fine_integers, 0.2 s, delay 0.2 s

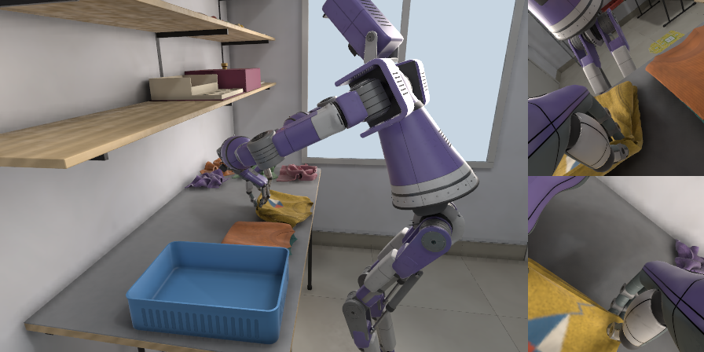R 509 21 63, -17 -6 -98, 92 34 -18, 3, tips 13 41 123, 21 58 125, 5 59 125, -12 53 122. L 455 164 64, 0 0 -100, 94 35 0, 1, tips 18 -42 123, 20 -59 125, 4 -57 125, -12 -53 122. Base. Camera -204 1149 569, 51 -80 -32, -85 -53 -3
50873,2059,6344,-17266,-24874,2266,251,1320,4085,12270,2150,5790,12510,472,5882,12511,-1218,5324,12199,45466,16443,6430,17936,25769,-64,136,1837,-4151,12294,2026,-5854,12536,437,-5720,12458,-1221,-5329,12205,0,0,0

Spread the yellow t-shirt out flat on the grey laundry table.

52642,2707,3661,-17289,-24893,2223,0,1666,5686,11634,2042,4651,12108,480,5272,12254,-1219,5318,12200,47267,17144,3713,17931,25743,3,0,1715,-5795,11582,1999,-4576,12040,416,-5363,12275,-1253,-5316,12164,-11,23,0
